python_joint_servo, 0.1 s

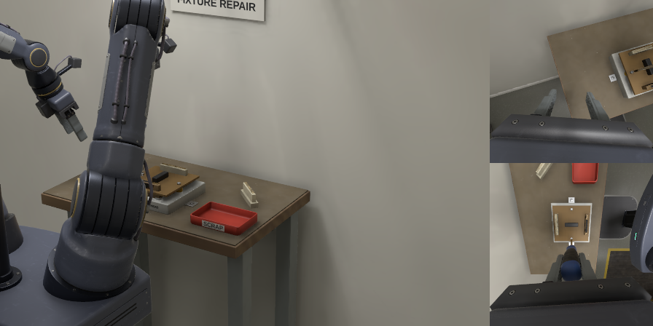R joints -41 42 -6 66 -12 84 -56, 474 52 219, 0 0 -100, -100 -9 0, 29. L joints 37 12 36 116 -29 33 -8, 462 244 121, 40 -15 -90, -37 -93 -1, 58. Torso joints 490. Base. Camera -914 -1062 769, 80 48 -37, 52 -86 0
right.servo_j([-0.718, 0.741, -0.099, 1.156, -0.211, 1.459, -0.978])
right.gripper.move(0.029)
left.servo_j([0.641, 0.213, 0.628, 2.016, -0.507, 0.582, -0.131])
left.gripper.move(0.058)
torso.move(0.490)
base.move(0.000, 0.000, 0.000)

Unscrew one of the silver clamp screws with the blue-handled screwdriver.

right.servo_j([-0.775, 0.747, -0.201, 1.155, -0.148, 1.456, -0.526])
right.gripper.move(0.000)
